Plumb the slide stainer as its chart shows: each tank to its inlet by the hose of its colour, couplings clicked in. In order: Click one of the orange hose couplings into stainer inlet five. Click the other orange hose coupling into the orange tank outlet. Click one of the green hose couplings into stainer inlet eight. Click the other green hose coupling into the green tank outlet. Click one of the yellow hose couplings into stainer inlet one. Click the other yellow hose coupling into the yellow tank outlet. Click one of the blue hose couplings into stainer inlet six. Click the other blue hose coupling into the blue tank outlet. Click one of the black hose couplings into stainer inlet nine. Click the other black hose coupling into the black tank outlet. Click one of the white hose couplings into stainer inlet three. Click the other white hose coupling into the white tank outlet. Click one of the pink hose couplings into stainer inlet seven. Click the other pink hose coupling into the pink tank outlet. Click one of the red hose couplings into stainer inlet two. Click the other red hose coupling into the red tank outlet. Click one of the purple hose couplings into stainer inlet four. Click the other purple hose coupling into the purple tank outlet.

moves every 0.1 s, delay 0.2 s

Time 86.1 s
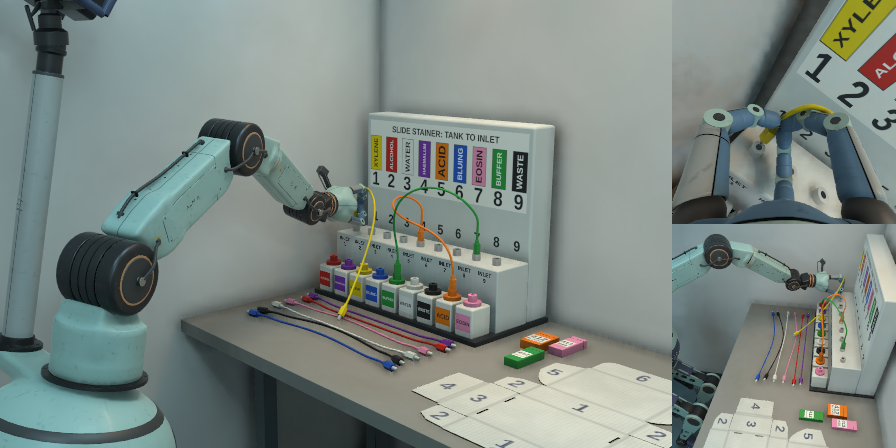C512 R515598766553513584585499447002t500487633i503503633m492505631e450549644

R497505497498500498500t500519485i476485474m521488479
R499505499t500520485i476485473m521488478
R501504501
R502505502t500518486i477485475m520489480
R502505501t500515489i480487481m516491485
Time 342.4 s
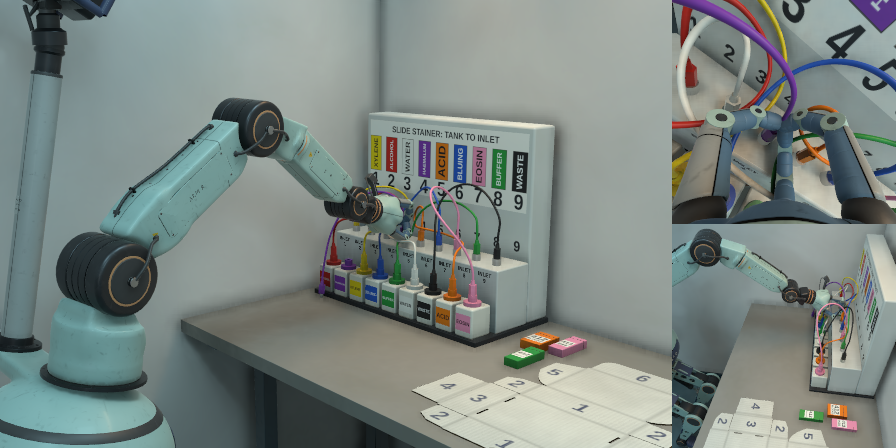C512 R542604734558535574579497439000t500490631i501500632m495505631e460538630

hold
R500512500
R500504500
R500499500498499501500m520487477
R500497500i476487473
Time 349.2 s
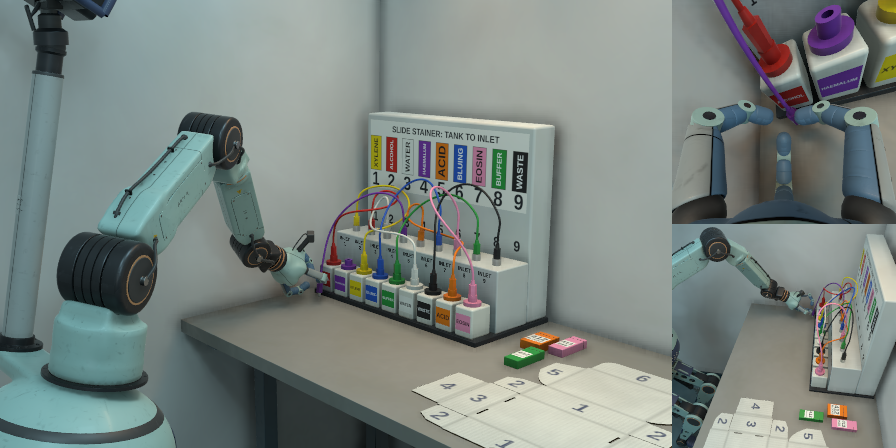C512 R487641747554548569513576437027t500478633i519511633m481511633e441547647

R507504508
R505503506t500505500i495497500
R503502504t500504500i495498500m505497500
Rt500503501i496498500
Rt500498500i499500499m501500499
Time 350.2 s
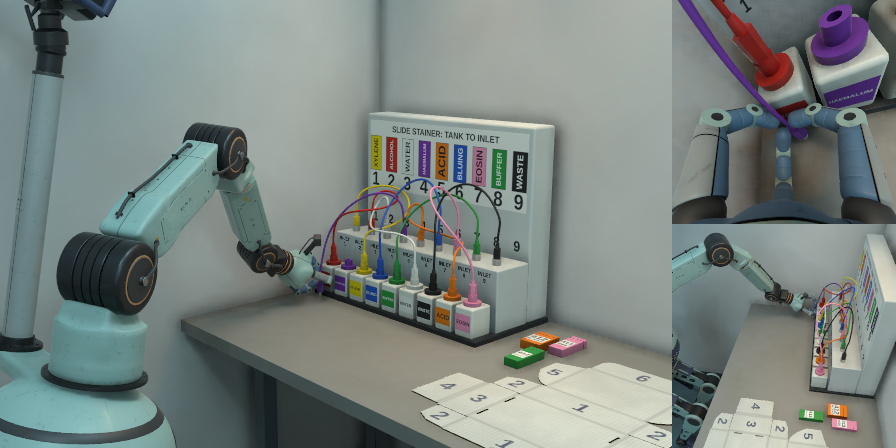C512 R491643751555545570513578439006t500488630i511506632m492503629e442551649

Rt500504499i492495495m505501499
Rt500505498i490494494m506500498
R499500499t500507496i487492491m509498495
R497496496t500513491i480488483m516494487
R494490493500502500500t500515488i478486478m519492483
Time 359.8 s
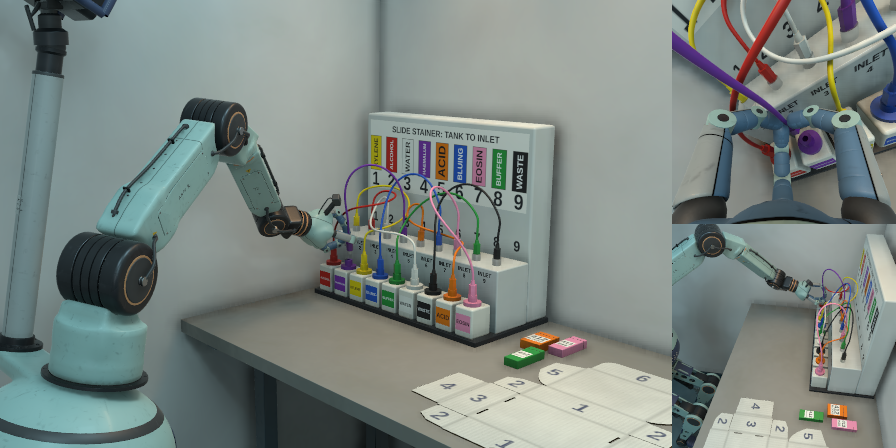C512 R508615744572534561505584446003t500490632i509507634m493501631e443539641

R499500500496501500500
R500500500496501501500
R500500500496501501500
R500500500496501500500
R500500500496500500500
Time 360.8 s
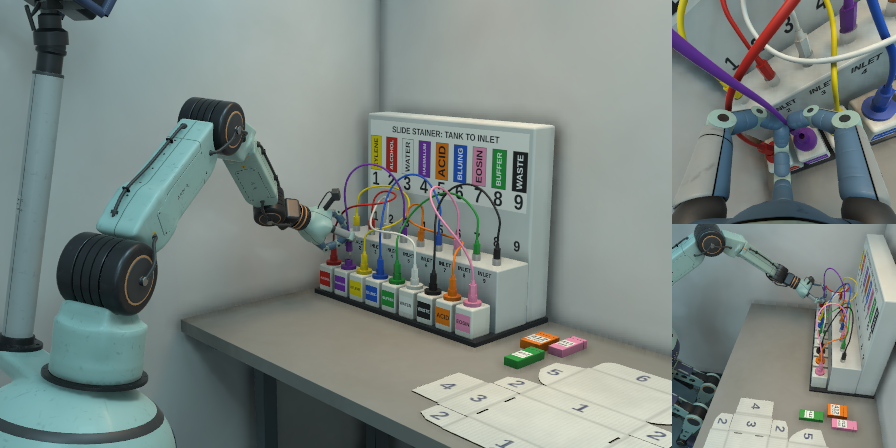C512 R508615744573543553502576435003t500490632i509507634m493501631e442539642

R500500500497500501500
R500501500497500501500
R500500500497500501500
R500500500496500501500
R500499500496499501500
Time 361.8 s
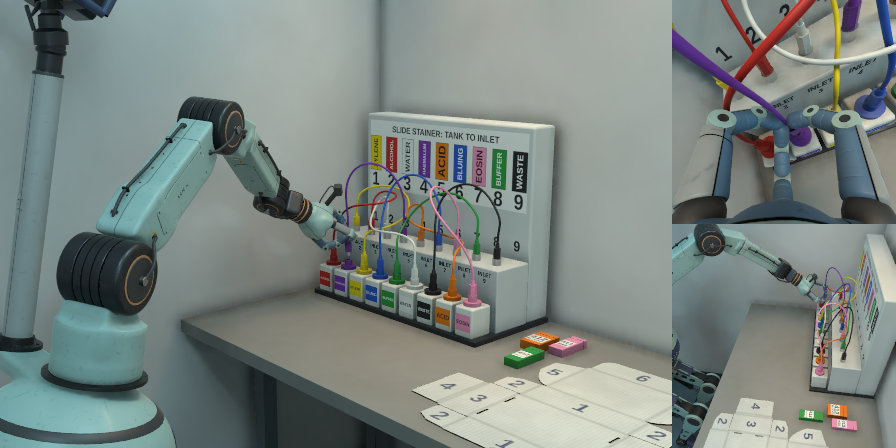C512 R508615743570553549500568426003t500490632i509507634m493501631e442538642

R500500500498500501500
hold
hold
hold
hold
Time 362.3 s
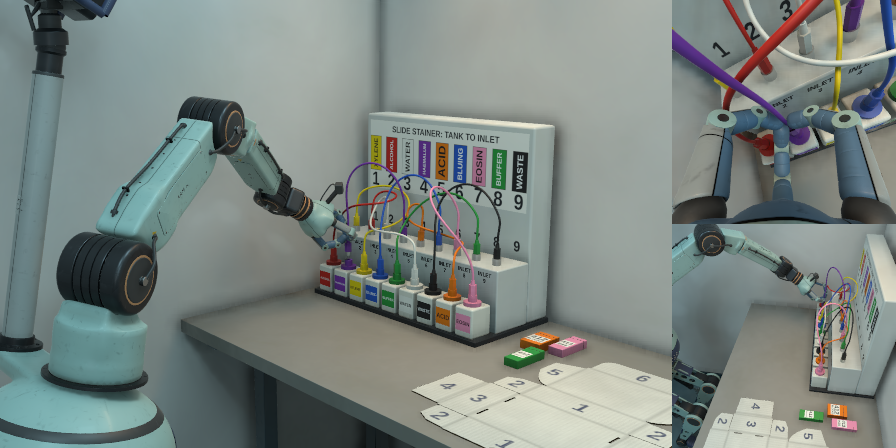C512 R508615743569555547500566424003t500490632i509507634m493501631e442538642

hold
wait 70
R500503501500500499500
R501506501501499499500
R501506502501500499500
R501505501
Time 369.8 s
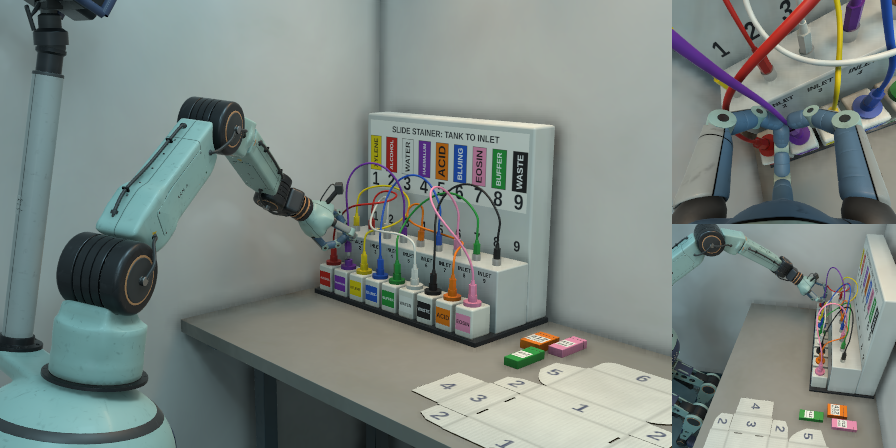C512 R508616744569554548500566425003t500490632i509507634m493501631e442539642

R500505501
R500506501
R500507500
R500510499i493495495
R500509499
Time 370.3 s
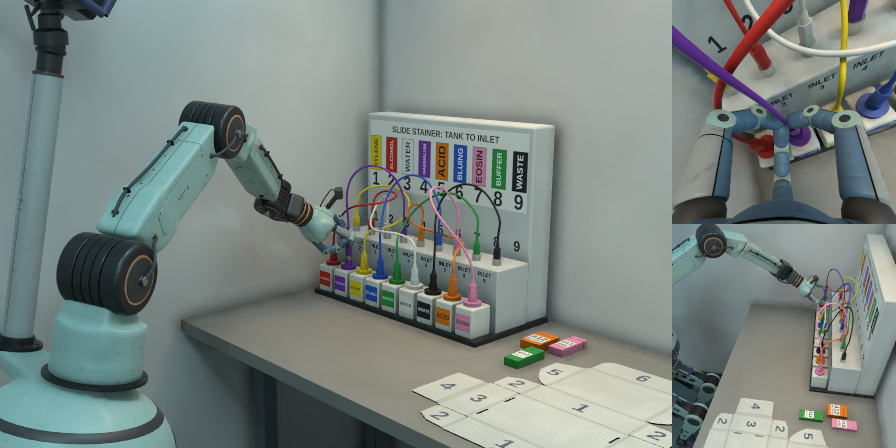C512 R508618744570553548501566425003t500490632i510507634m493500631e442541643

hold
hold
hold
R500507500
R500510500
R500514500
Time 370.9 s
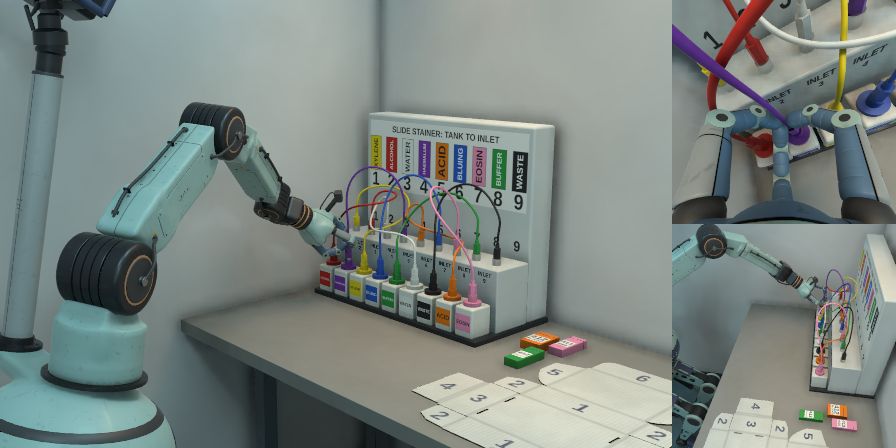C512 R508619744570553548501566425004t500489632i510506634m493499631e442541643

R501518500t500504498
R501522500
R501520501
Rt500506498i490498495m506504498
R501519501t500507498m506504498
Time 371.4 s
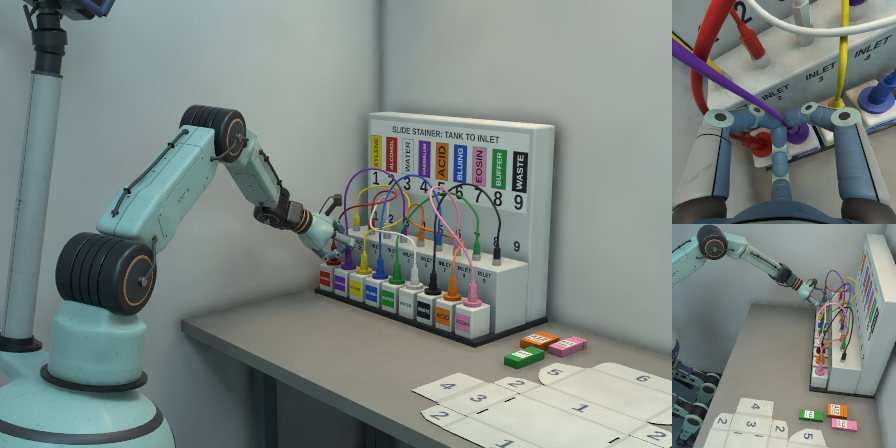C512 R508622744570552549501567426005t500487632i511502632m493497630e442543644

Ri489498495m507503498
R501517501t500508497i488498494m508503497
R501511501t500509497
R501503502i487497493m509502496
R501499501t500510496i486496492m510502495
R501497501t500509495i486495491m511500494
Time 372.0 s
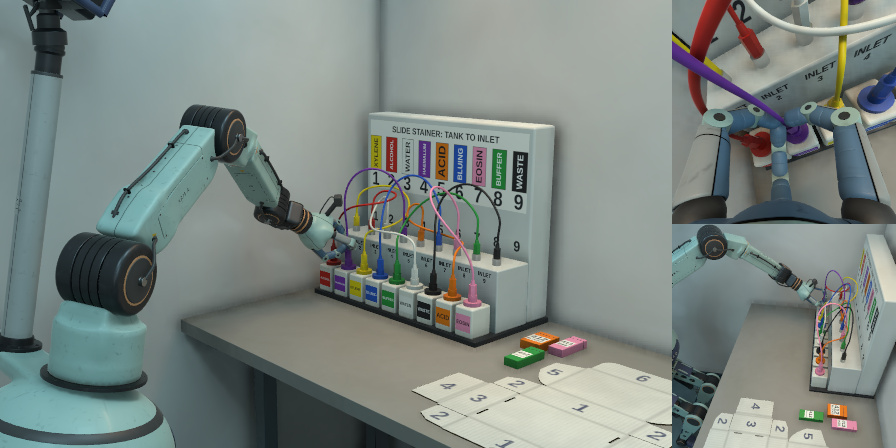C512 R508621744570553548501566425004t500489632i511503633m493498631e442542644

Ri485494490m511499492
R500499500t500508495m512498492
R500499500t500509494i484492489m513498491
Rt500508494i485492489m512498491
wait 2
R500503500
R500507500m512497492
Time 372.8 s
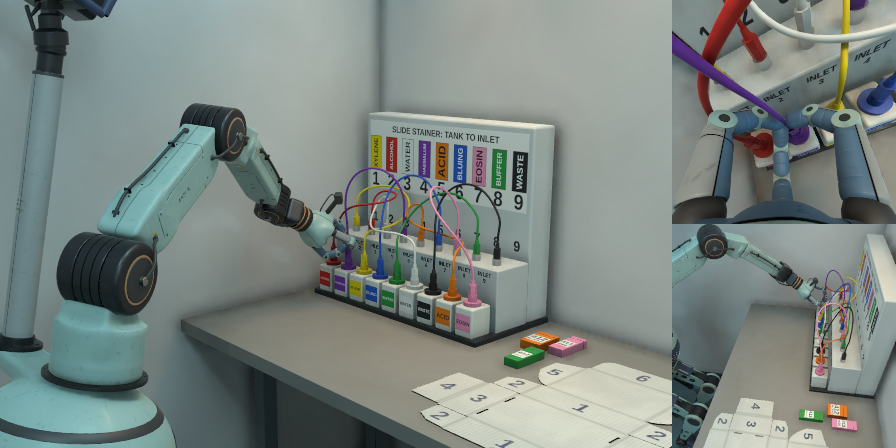C512 R508621744570553548501566425002t500491632i510505633m493500631e442542644

Rt500503497i490495493m506500495
R500505500t500495499i499501497m497505499
R500502500t500490501i506505500m490509502
R500500500t500490501i507506500m489510502
R500498500t500491502i507507501m489510504
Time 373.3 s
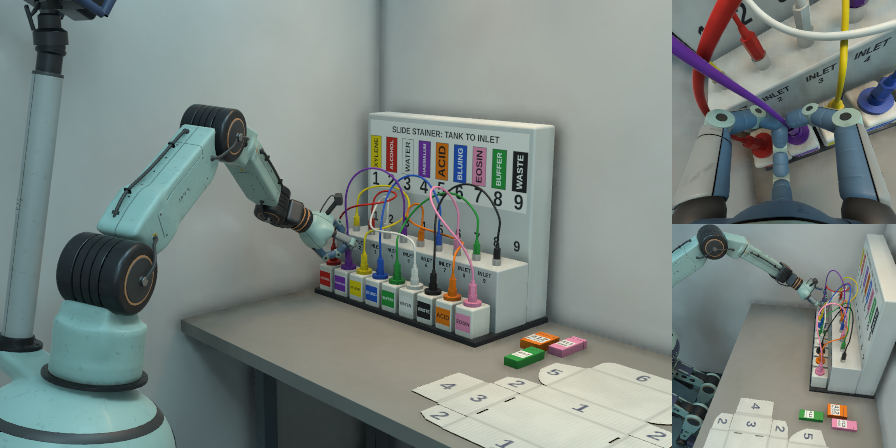C512 R508621744570553548501566425007t500487631i512505631m491500629e442542644

R500497500t500494501i504503501m491509503
R496495497i501501500m495508502
R491492493m500502500
R484487489m503499500
R479483485499500500500t500493500i506503500m497501500
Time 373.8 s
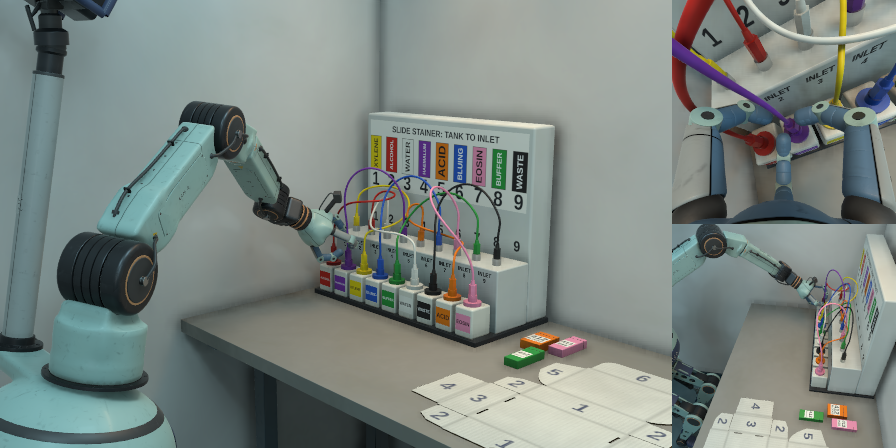C512 R506619742570553548501566425029t500477633i518511632m479512633e441539642

R479483480t500494500m495503500
R482485476t500496500m495503500
R484488470499501501500i503502500
R486490464
R488492461
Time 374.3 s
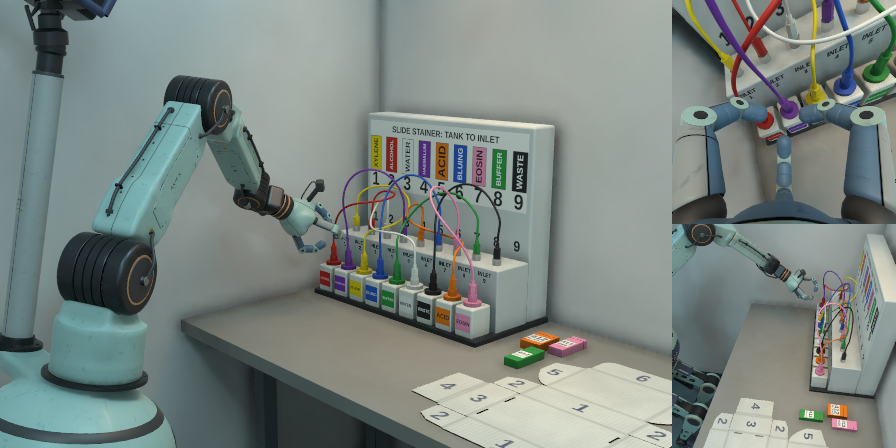C512 R496611731570554547500566425039t500471633i523514632m476514633e436526633

R490494461
R492495466500500500500
R493496472
R495498480500500500500
R497499488
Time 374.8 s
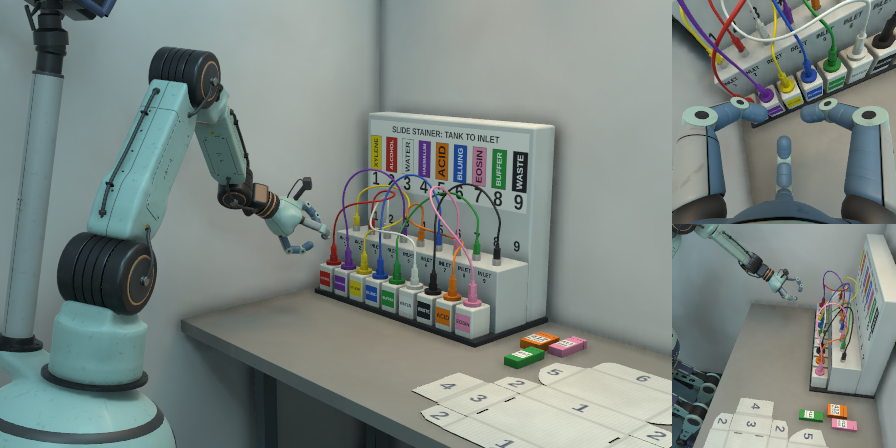C512 R490607710570554548501566425040t500472633i524514632m476514633e433514620

R499499494500500500500
hold
hold
hold
hold
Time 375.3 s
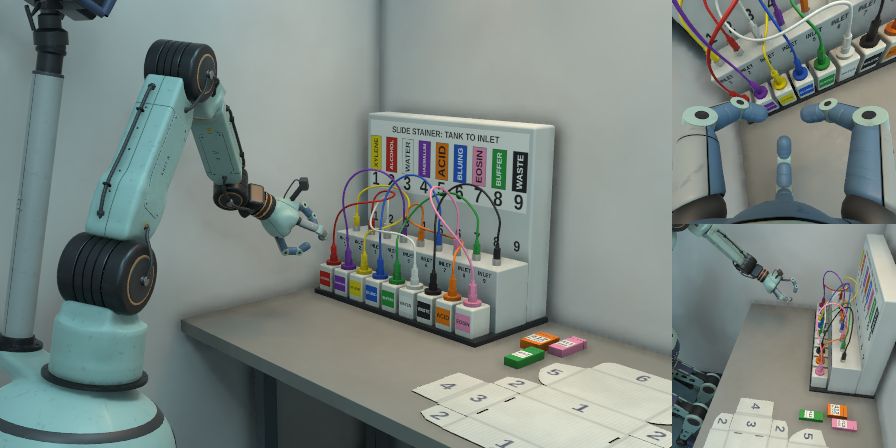C512 R489607708570554548501566425040t500472633i524514632m476514633e433513618

hold
hold
hold
hold
hold
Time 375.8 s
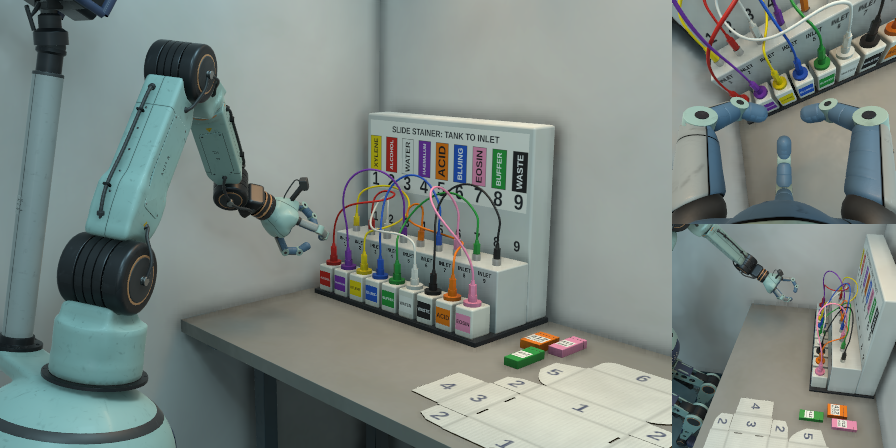C512 R489607708570554548501566425040t500472633i524514632m476514633e433513618

hold
hold
hold
hold
hold
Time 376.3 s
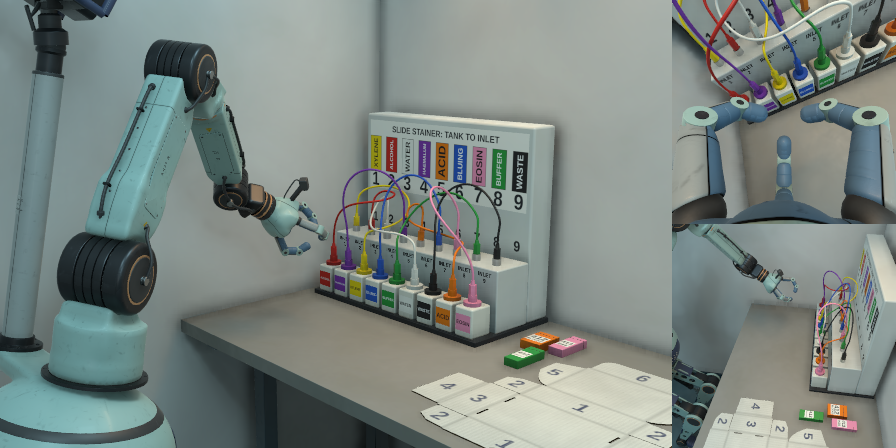C512 R489607708570554548501566425040t500472633i524514632m476514633e433513618

done
